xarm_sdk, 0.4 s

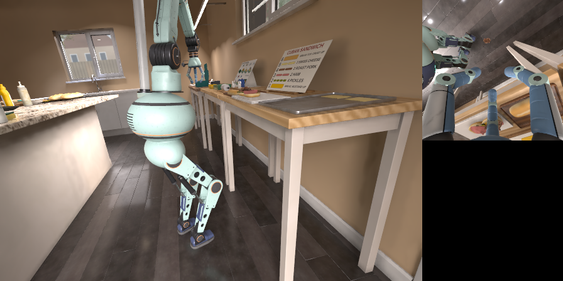R 275 238 1003, 0 0 -100, 100 0 0, 50, tips 0 -33 147, 29 16 146, -29 16 147. Base. Camera -417 -941 1028, 52 79 -32, 82 -57 -9
arm.set_servo_cartesian([275.3, 237.7, 1003.5, -179.9, 0.1, 90.1])
arm.set_gripper_position(298)
arm.move_thumb(0.0, -32.8, 146.8)
arm.move_index(28.9, 16.3, 146.3)
arm.move_middle(-28.5, 16.2, 146.7)
base.move(0.0, 0.0, 0.0)

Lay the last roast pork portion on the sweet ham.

arm.set_servo_cartesian([275.7, 236.8, 1003.6, -179.9, 0.0, 90.1])
arm.set_gripper_position(299)
arm.move_thumb(0.0, -32.9, 146.9)
arm.move_index(29.4, 16.8, 146.9)
arm.move_middle(-28.6, 16.1, 146.8)
base.move(-24.4, 56.9, 8.5)
